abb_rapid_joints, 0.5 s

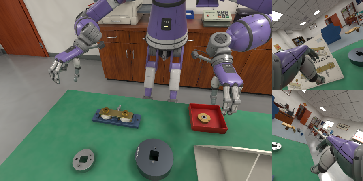R joints 28 60 -20 124 1 -72 76, 505 -364 194, 40 -16 -90, 78 -46 42, 59, tips 15 10 124, 23 84 125, 7 84 125, -10 40 66. L joints 90 59 -98 123 1 -72 103, 530 218 172, 42 2 -91, -88 -22 -41, 66, tips 15 -6 124, 24 -87 126, 6 -87 125, -10 -40 66. Torso joints 467. Base. Camera 912 40 534, -74 -20 -65, -22 97 -5
T_ROB_R: MoveAbsJ [28.3,60.1,-19.8,123.6,1.1,-72.4,75.7], vmax, fine, tool0;
T_ROB_R: g_MoveTo 59.5;
T_ROB_R: Set_thumb [14.6,9.6,124.0];
T_ROB_R: Set_index [23.5,83.7,125.2];
T_ROB_R: Set_middle [6.5,84.3,125.4];
T_ROB_R: Set_ring [-9.8,40.0,66.0];
T_ROB_L: MoveAbsJ [90.5,59.5,-98.2,122.5,1.2,-71.5,103.0], vmax, fine, tool0;
T_ROB_L: g_MoveTo 66.3;
T_ROB_L: Set_thumb [14.7,-5.9,124.2];
T_ROB_L: Set_index [23.9,-87.5,125.6];
T_ROB_L: Set_middle [5.9,-87.0,125.2];
T_ROB_L: Set_ring [-9.9,-40.1,65.5];
Set_torso [467.0];
Set_base [0.0,0.0,0.0];

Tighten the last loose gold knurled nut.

T_ROB_R: MoveAbsJ [30.9,59.7,-23.0,122.5,4.6,-69.8,70.0], vmax, fine, tool0;
T_ROB_R: g_MoveTo 40.1;
T_ROB_R: Set_thumb [14.6,21.6,124.0];
T_ROB_R: Set_index [23.5,72.7,125.2];
T_ROB_R: Set_middle [6.5,73.3,125.4];
T_ROB_R: Set_ring [-9.8,40.1,65.2];
T_ROB_L: g_MoveTo 66.1;
T_ROB_L: Set_thumb [14.8,-6.0,124.3];
T_ROB_L: Set_index [23.9,-87.3,125.6];
T_ROB_L: Set_middle [5.9,-86.4,125.2];
T_ROB_L: Set_ring [-9.9,-40.3,65.3];
